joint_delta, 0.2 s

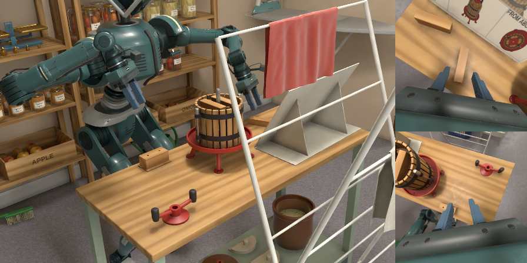R joints 105 92 -74 135 -80 91 30, 340 -327 281, 40 11 -91, 26 -97 0, 36. L joints 73 62 -83 121 -123 77 67, 463 252 87, 41 3 -91, 8 -100 0, 52. Torso joints 319. Base. Camera 1204 -1293 768, -51 75 -42, 84 54 -5

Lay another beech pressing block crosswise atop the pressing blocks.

L470493487487465472505500 B500500500
